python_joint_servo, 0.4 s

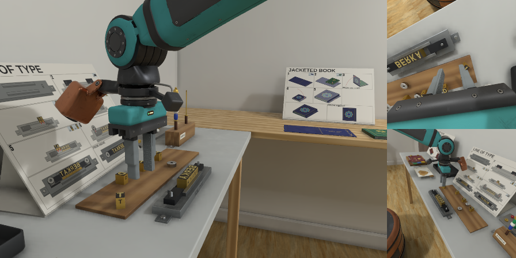R joints 14 -1 112 -1 69 -10, 609 -141 75, -1 -1 -100, 8 100 -1, 36. Camera 330 274 262, 38 -90 -22, -92 -39 1
arm.servo_j([0.248, -0.016, 1.953, -0.010, 1.205, -0.170])
arm.gripper.move(0.036)

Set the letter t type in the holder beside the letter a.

arm.servo_j([0.181, 0.017, 1.933, -0.006, 1.188, -0.786])
